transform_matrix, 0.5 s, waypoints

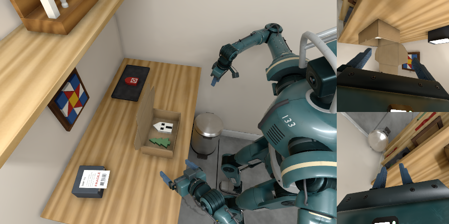R 319 -347 157, 12 -8 -99, 51 86 0, 34. L 461 179 161, 64 -61 -47, 75 63 21, 110. Base. Camera 434 489 934, 11 -60 -79, -99 -17 0
right matrix: -0.848 0.514 0.124 0.319 0.508 0.858 -0.078 -0.347 -0.147 -0.003 -0.989 0.157; gripper: 0.034
left matrix: -0.170 0.749 0.640 0.461 0.486 0.629 -0.607 0.179 -0.857 0.208 -0.471 0.161; gripper: 0.110
base: 0.000 0.000 0.000

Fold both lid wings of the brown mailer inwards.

right matrix: -0.983 -0.037 0.180 0.416 -0.029 0.999 0.043 -0.311 -0.182 0.037 -0.983 0.197
left matrix: -0.169 0.750 0.640 0.462 0.486 0.628 -0.608 0.179 -0.858 0.208 -0.470 0.161
